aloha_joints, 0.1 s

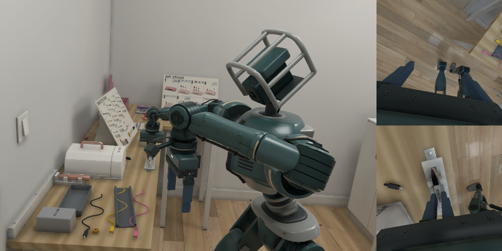R joints 107 107 -114 91 -95 82 -89, 263 -629 46, 1 0 -100, -96 29 -1, 11. L joints 125 53 -105 107 -66 97 -127, 410 239 278, 0 0 -100, 0 -100 0, 110. Torso joints 331. Base. Camera 700 1053 712, -33 -90 -28, -94 32 9
[2.190, 0.924, -1.826, 1.871, -1.150, 1.699, -2.214, 1.00, 1.860, 1.874, -1.986, 1.581, -1.660, 1.427, -1.545, 0.10, 0.331, 0.000, 0.000, 0.000]

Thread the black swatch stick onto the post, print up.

[2.189, 0.923, -1.826, 1.870, -1.150, 1.699, -2.214, 1.00, 1.859, 1.873, -1.988, 1.580, -1.660, 1.424, -1.544, 0.00, 0.331, 0.000, 0.000, 0.000]
